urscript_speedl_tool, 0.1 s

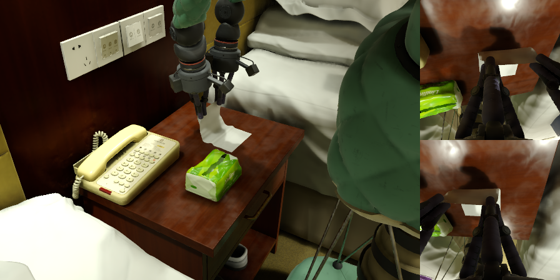R 25 515 993, -10 99 -12, 10 13 99, 4. L -27 517 923, 11 98 16, 9 -17 98, 4. Camera 1118, 0 55 84, 100 0 0

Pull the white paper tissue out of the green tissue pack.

speedl(in_tool([-0.108, -0.052, 0.037, 0.06, 0.04, 0.08]), a=5) # right
rq_move(241) # right
speedl(in_tool([-0.101, -0.071, 0.040, 0.00, 0.00, 0.00]), a=5) # left
rq_move(241) # left
